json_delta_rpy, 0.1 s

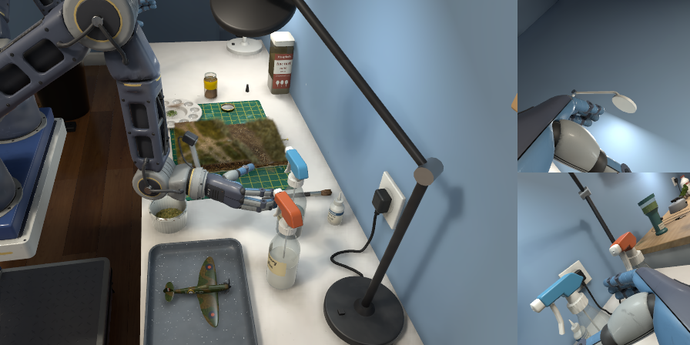R 756 -192 905, 93 35 -12, 35 -94 0, 81, tips 13 -10 103, 18 89 104, 3 89 105, -11 89 102. L 536 442 1039, 89 -42 17, -33 -86 -38, 81, tips 13 10 103, 18 -89 104, 3 -89 105, -11 -90 102. Camera 588 -832 1458, 19 76 -63, 98 -20 5

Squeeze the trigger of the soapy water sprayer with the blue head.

{}
